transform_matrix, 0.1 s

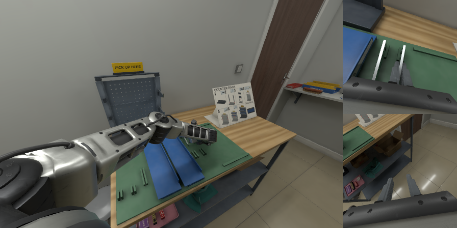R 392 -394 125, 67 32 -67, 42 -91 0, 35. L 649 272 26, 44 63 -64, 85 -53 5, 6. Base. Head 35 30. Camera 114 52 517, 71 50 -50, 57 -82 0
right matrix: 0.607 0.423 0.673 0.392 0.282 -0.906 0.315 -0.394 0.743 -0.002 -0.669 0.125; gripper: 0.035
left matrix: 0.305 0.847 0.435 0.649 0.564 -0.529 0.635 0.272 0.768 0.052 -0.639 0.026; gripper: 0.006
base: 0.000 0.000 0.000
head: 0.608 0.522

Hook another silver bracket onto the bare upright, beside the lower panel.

right matrix: 0.607 0.423 0.673 0.392 0.282 -0.906 0.316 -0.394 0.743 -0.002 -0.669 0.125
left matrix: 0.305 0.845 0.439 0.649 0.563 -0.532 0.632 0.272 0.768 0.055 -0.638 0.048; gripper: 0.000
base: 0.000 0.000 -0.001
head: 0.606 0.522
